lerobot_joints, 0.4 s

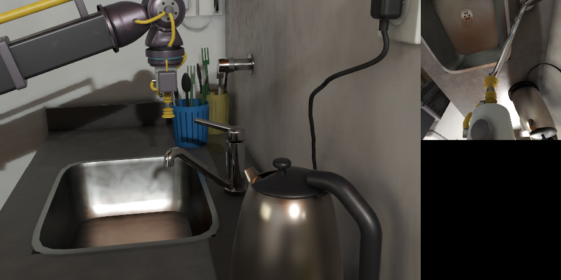R joints 79 106 137 137 0 -106 -79, 193 -711 1123, 0 0 -100, 0 -100 0, 40. Torso joints 608. Camera -662 -665 1348, 94 -14 -31, -15 -99 -2
{"j1.pos": 78.7, "j2.pos": 106.0, "j3.pos": 137.1, "j4.pos": 137.2, "j5.pos": 0.3, "j6.pos": -105.9, "j7.pos": -78.6, "grip.pos": 100, "t1.pos": 608.2}

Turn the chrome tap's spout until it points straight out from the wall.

{"j1.pos": 82.5, "j2.pos": 101.2, "j3.pos": 143.1, "j4.pos": 143.1, "j5.pos": 0.1, "j6.pos": -100.9, "j7.pos": -82.5, "grip.pos": 100, "t1.pos": 608.2}
